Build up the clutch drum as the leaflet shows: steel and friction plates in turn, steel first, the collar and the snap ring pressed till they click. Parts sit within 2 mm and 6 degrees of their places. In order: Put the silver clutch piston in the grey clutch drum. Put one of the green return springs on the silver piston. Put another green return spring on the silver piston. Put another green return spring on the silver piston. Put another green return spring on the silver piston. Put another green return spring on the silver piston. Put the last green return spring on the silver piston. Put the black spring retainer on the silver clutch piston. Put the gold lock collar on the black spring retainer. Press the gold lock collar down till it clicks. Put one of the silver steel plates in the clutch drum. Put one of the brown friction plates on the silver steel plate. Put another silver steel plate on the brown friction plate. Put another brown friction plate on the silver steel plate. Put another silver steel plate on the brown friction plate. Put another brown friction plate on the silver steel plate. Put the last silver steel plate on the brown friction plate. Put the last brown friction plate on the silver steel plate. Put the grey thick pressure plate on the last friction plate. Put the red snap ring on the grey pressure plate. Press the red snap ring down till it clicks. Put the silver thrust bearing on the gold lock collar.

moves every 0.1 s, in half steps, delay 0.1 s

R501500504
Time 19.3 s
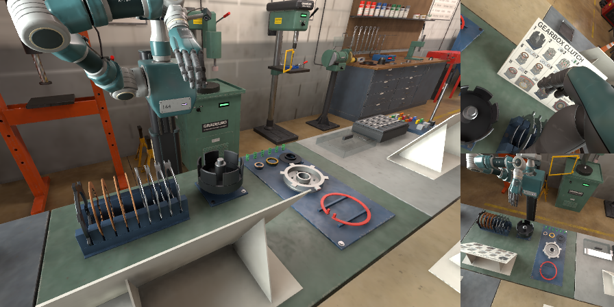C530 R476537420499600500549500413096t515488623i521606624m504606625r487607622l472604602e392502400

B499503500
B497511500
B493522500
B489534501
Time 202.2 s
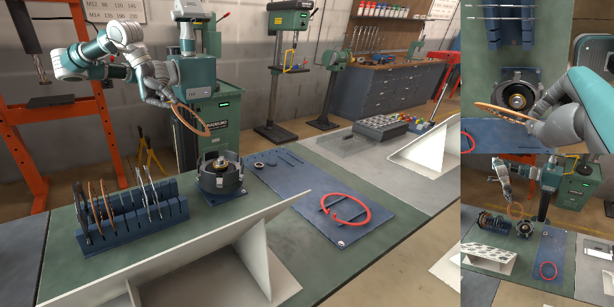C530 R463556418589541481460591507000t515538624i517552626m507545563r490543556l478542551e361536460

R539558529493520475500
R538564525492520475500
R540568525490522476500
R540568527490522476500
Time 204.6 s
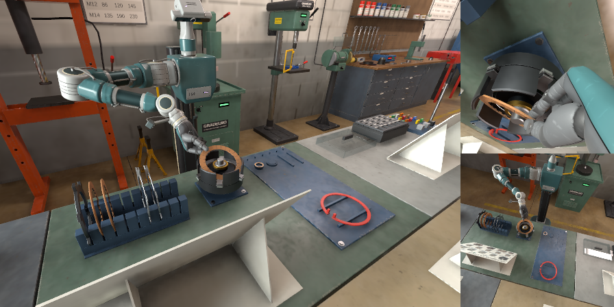C530 R482600427582517445493598521000t517538624i517551626m507545563r490543556l478542551e369545452

R494526508516502529500
R495524505515500527500
R499516504511500518500
hold
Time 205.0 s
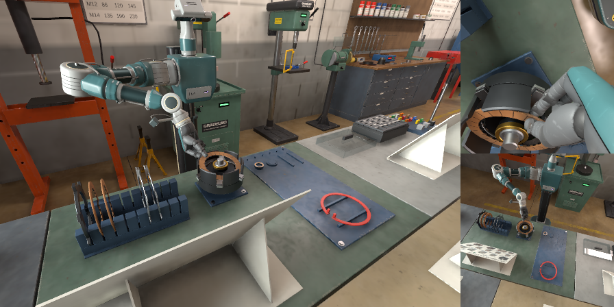C530 R480606428576539448475592531000t516539624i517552626m507545563r490543556l478542551e375542448

hold
hold
Rt501506498i501494498
Rt500501500i500499500
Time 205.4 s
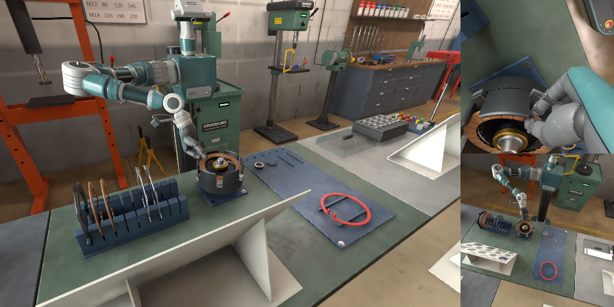C530 R480607428575540448474591532000t516539624i517552626m507545563r490543556l478542551e375542448

Rt500499500i500501500
Rt500498500i500501500
Rt501497500i500501500
Rt501498500i500504500
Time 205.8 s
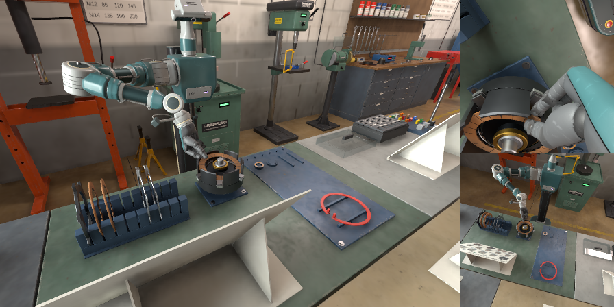C530 R480607428575540448474591532000t516536624i517552626m507545563r490543556l478542551e375542448

Rt500495500i499510499m500499504r500500503l500499503
Rt499495500i498512498m500498507r500499504
Rt499497500i498512497m500499509r500498507l501498506
Rt499501500i498510498l501499503
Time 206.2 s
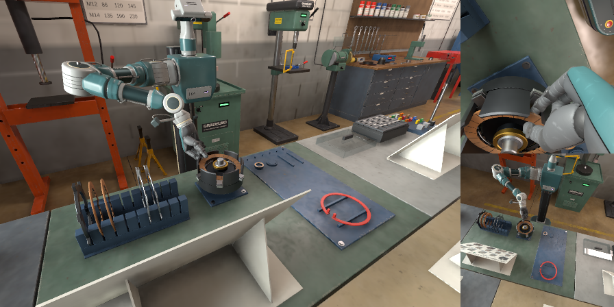C530 R480607428576540448474591532004t516532624i516559624m507543568r490542559l478541553e375542448

R499502504m499501504r499500504
Ri498510502r500500502l500500502
R494506508i498509503m500500502r500500502
R485506514m500500501
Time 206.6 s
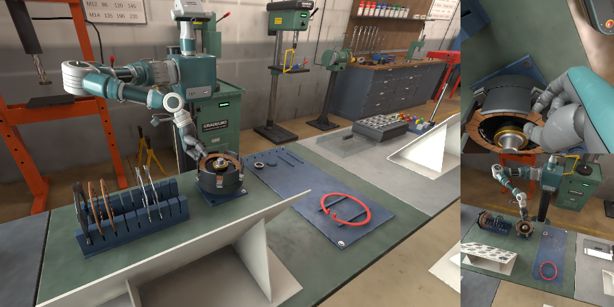C530 R480606428576540448474591532004t515533624i516561623m506544573r490541564l478539557e375542448

R476506519i498509503r500500502l500500502
R474506519i498508503r500499501
R475504517
R475504517i499505502
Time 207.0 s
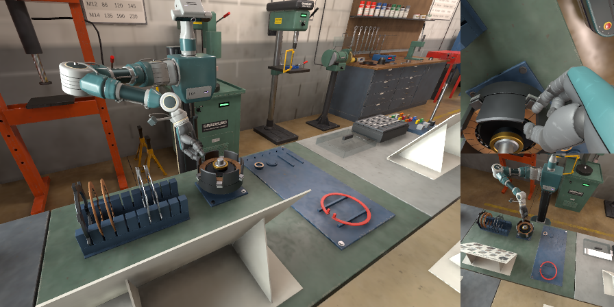C530 R476607431576540448474591532005t515533624i515564625m506543574r490540566l478539559e370543451

R481502513
Ri501495500
Ri501493499
Ri501493499
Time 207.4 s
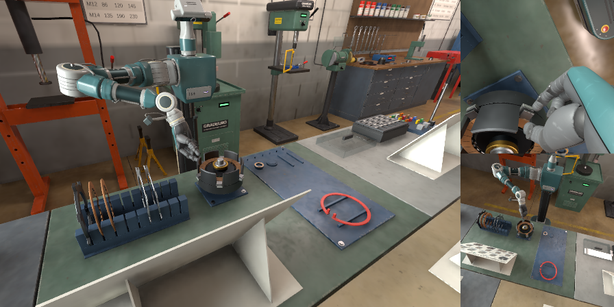C530 R473607432575540448474591532006t515533624i515566627m506544574r490540566l478539559e368544453

hold
R497484503500494506500
R491460504500484516500
R488440503500478525500e501466504
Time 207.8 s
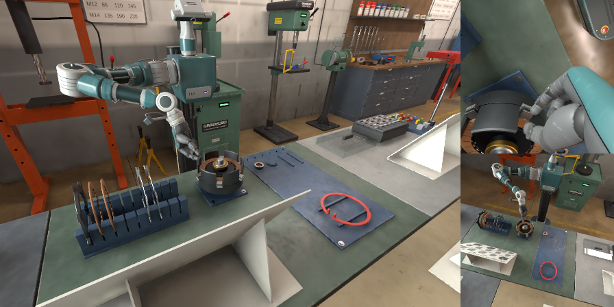C530 R472605432576542450470590531004t515533624i516561626m506544574r490540566l478539559e367543453

R488436503499476529500e508460500
R489438497499474529500e514462498
R489444488499474529500
R488448478499474529500
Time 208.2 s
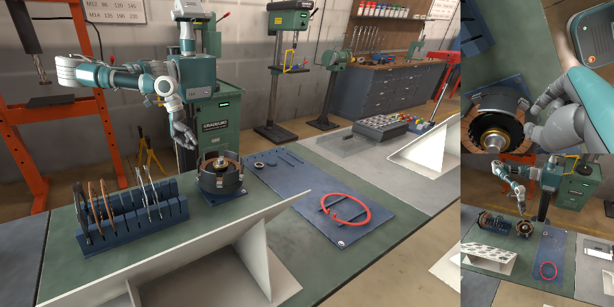C530 R469594432574557463448582523004t515533624i516560626m506544574r490540566l478539559e370535453

R486454471499474529500
R486460462499474529500
R486466456499476529500
R485468452499476529500
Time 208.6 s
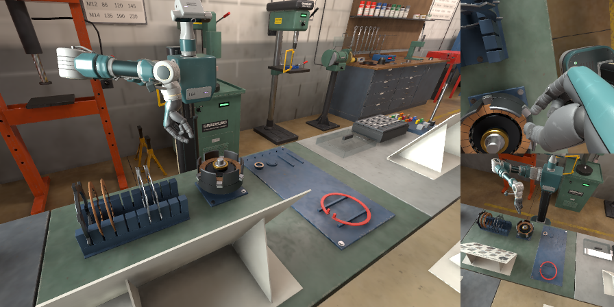C530 R466585425566571476429570512004t515533624i516560626m506544574r490540566l478539559e375529451

R485470452500474531500
R484472453500474531500
R484476453499474529500
R481480451497474530500e535476491
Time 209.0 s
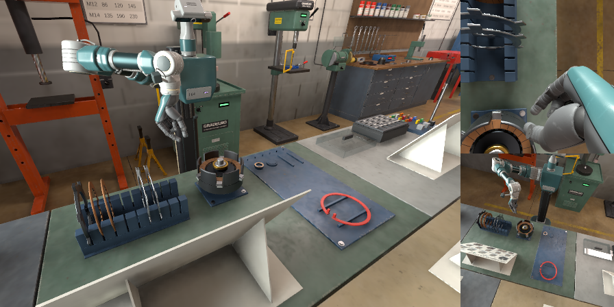C530 R462580415553584487415553497004t515533624i516560626m506544574r490540566l478539559e382525448

R479486450497476530500
R479490450497476530500
R479498452499476527500
R477502450499476527500
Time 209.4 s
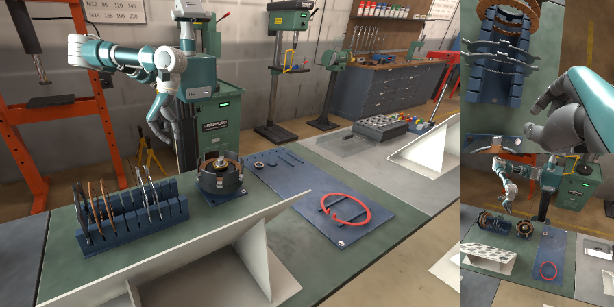C530 R457578405537593495408535481004t515533624i516560626m506544574r490540566l478539559e389521447

R474506449497476530500
R474506447497474530500
R474508449497474530500
R474508449497474528500
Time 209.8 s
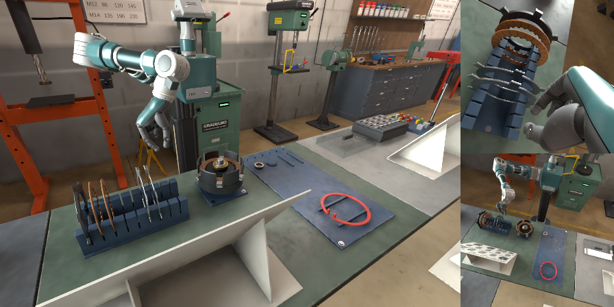C530 R451580393518598500408516464004t515533624i516560626m506544574r490540566l478539559e395521445

R474508449497474530500
R479506460498480523500
R489502482
R498500499499498502500
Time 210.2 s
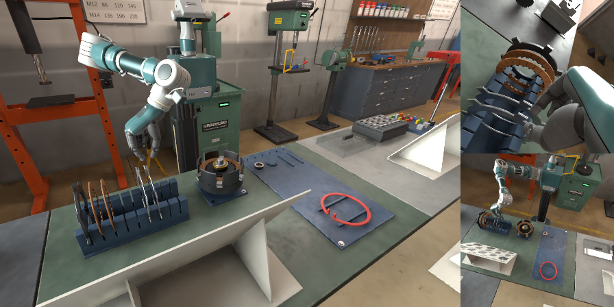C530 R446581383500600500414500449004t515533624i516560626m506544574r490540566l478539559e399521443

R499498504
hold
R501508502
R499524502
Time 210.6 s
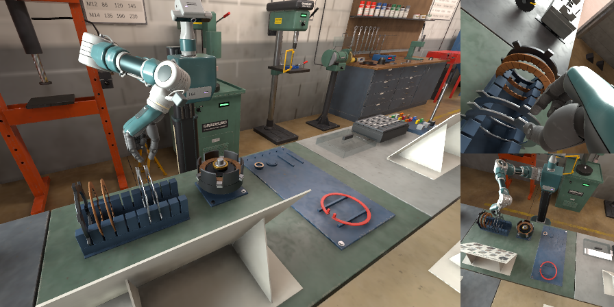C530 R445582383500600500414500449004t515533624i516560626m506544574r490540566l478539559e399522443

R499538502e503508497
R499542502e505512495
R501538504
R501532504
